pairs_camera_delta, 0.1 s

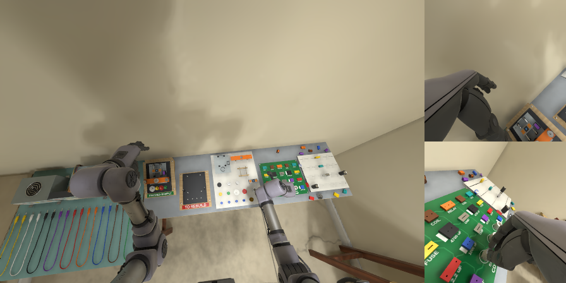R 408 279 837, 6 46 89, 99 -12 -1, 5, tips 15 37 124, 21 57 125, 5 57 125, -11 40 67, -27 38 60. L -290 81 579, -7 38 92, -5 92 -38, 96, tips 15 12 123, 26 -105 124, 5 -106 125, -16 -106 122, -40 -102 103. Base. Head -6 64. Camera 930, 0 -43 -90

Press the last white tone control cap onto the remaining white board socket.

R: position x=+0 y=+1 z=+2 grip=+1 thumb thumb_x=+0 thumb_y=+0 thumb_z=+0 index index_x=+0 index_y=+0 index_z=+0 middle middle_x=+0 middle_y=+0 middle_z=+0 ring ring_x=+0 ring_y=+0 ring_z=-1 little little_x=+0 little_y=+0 little_z=+0 | L: thumb thumb_x=+0 thumb_y=+0 thumb_z=+0 little little_x=+0 little_y=+0 little_z=+0 | base forward=+0 left=+0 turn_left=+0.0
